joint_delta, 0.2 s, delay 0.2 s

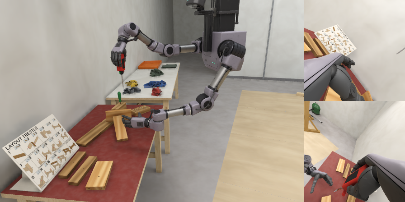R joints 84 -19 44 19 -98 -32, 693 6 568, 1 -3 -100, 53 85 -2, 35, tips 15 23 124, 23 73 125, 5 73 125, -13 72 122, -32 67 109. L joints 25 -1 61 95 -36 -8, 667 50 218, 29 -96 0, -96 -29 0, 96, tips 15 12 123, 26 -106 124, 5 -106 125, -16 -107 121, -40 -102 103. Torso joints 578. Base. Camera 738 1386 801, -15 -93 -34, -98 18 -6

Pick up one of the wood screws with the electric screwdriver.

R507501490501505499485t505545479i498472491m500484495r500494499l500500500 L502500496502500497500t500501500i500500500m500500500r500499500l500500500 B500500500
